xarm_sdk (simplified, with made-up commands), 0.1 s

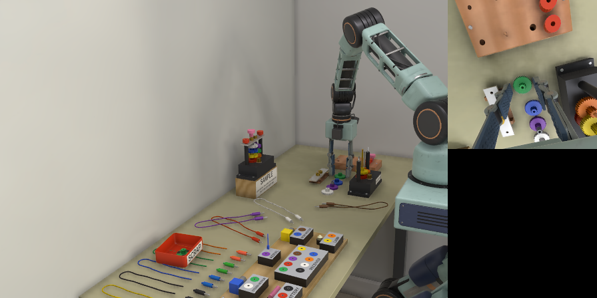R 411 -397 693, 0 -1 -100, -100 1 0, 46. Base. Camera -141 1310 1358, 49 -82 -31, -86 -50 -5
arm.set_servo_cartesian([410.8, -397.3, 693.3, -179.8, -0.3, -90.7])
arm.set_gripper_position(281)
base.move(0.0, 0.0, 0.0)

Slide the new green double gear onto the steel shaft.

arm.set_servo_cartesian([411.0, -397.2, 688.7, -179.7, -0.4, -90.6])
